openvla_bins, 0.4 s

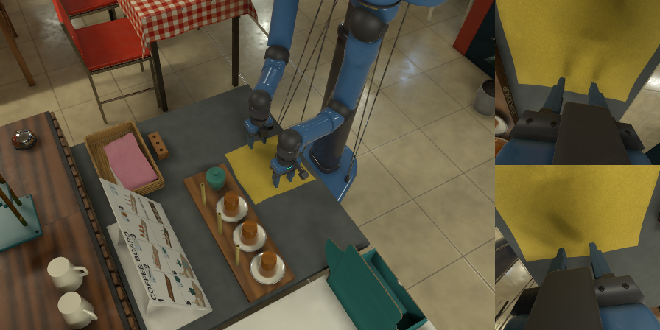R 36 -88 1677, -3 59 80, -88 36 -30, 45. L 125 54 1575, -4 59 80, 89 -35 30, 47. Base. Camera 2130, 3 -59 -81

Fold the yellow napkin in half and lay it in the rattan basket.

127 134 137 128 129 128 123 128 135 137 128 128 128 127 128 128 128
